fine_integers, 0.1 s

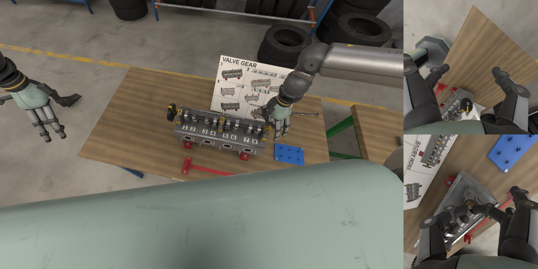R 426 -345 192, -1 0 -100, -93 -36 1, 7, tips 0 -14 129, 23 78 144, 0 10 130, -23 79 145. L 490 452 315, 0 1 -100, 99 16 0, 83, tips 0 52 145, 23 -102 130, 0 -49 146, -23 -102 129. Base. Camera 116 -8 784, 44 -6 -90, -13 -99 0
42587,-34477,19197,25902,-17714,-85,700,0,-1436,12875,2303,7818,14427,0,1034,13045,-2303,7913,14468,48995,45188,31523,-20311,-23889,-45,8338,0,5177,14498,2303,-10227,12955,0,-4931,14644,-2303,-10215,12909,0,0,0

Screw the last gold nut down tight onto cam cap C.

42700,-34442,19133,20952,-23366,-103,0,0,-1069,12675,2303,7828,14418,0,316,12732,-2303,7874,14485,49010,45157,31530,-20312,-23888,-41,8394,0,5161,14502,2303,-10180,12978,0,-4892,14643,-2303,-10155,12996,6,6,2
